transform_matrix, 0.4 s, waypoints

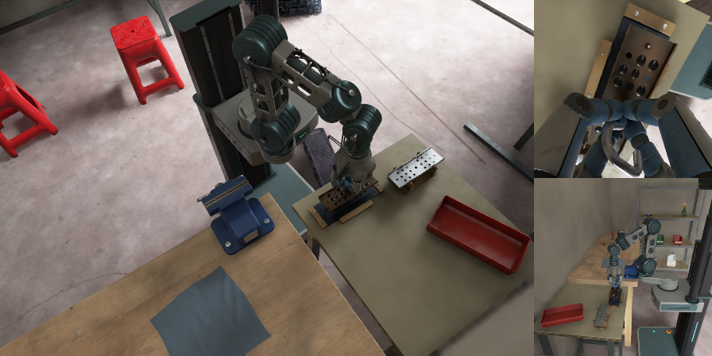R 447 53 975, 0 0 -100, -88 47 0, 3, tips 0 -11 157, 12 0 157, 0 10 157, -10 0 157. Base. Camera 777 -376 1874, -47 24 -85, 58 81 -10
matrix: -0.470 -0.883 -0.002 0.447 -0.883 0.470 0.000 0.053 0.001 0.002 -1.000 0.975; gripper: 0.003; thumb: 0.000 -0.011 0.157; index: 0.012 0.000 0.157; middle: 0.000 0.010 0.157; ring: -0.010 0.000 0.157
base: 0.000 0.000 0.000

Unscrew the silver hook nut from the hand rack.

matrix: -0.789 -0.614 -0.003 0.447 -0.614 0.789 0.001 0.053 0.002 0.003 -1.000 0.975; gripper: 0.024; thumb: 0.000 -0.021 0.156; index: 0.021 0.000 0.156; middle: 0.000 0.021 0.156; ring: -0.021 0.000 0.157
